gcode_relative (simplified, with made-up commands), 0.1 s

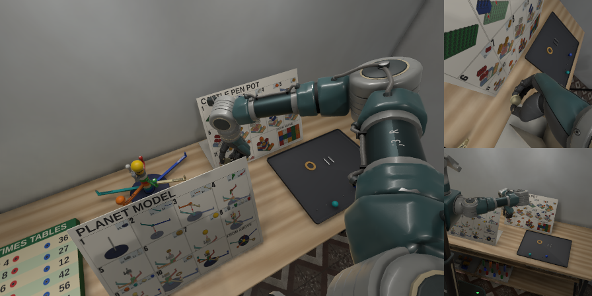R 511 -225 125, -2 41 -91, 0 -91 -41, 16, tips 15 31 124, 24 62 125, 6 63 124, -10 42 59, -22 41 54. Base. Head -24 50. Camera 124 -36 706, 59 -26 -77, -41 -91 0

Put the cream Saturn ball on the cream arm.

G91 G1 X3.0 Y13.7 Z-1.4 A2.3 B0.0 C1.2 S1.6
